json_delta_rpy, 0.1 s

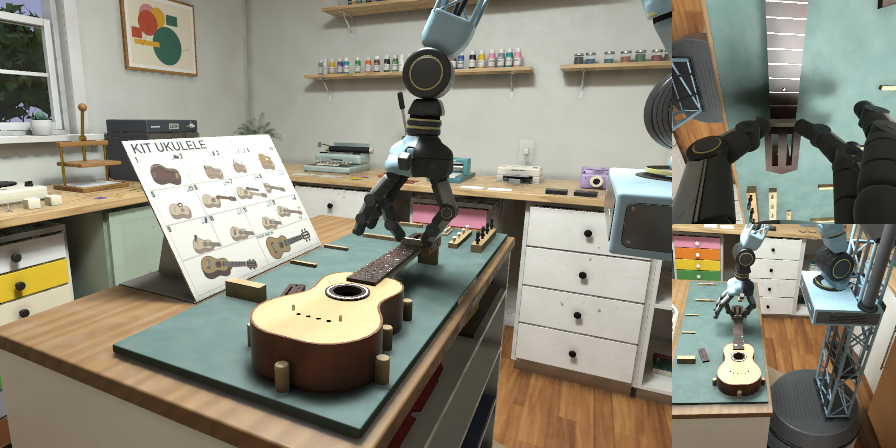R 470 94 103, 6 0 -100, 100 -2 6, 31, tips 0 -30 176, 30 95 176, 0 24 178, -30 98 175. Base. Camera 197 908 307, 46 -86 -22, -88 -47 1

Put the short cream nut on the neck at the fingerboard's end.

{"arm": {"grip": 0.11}}
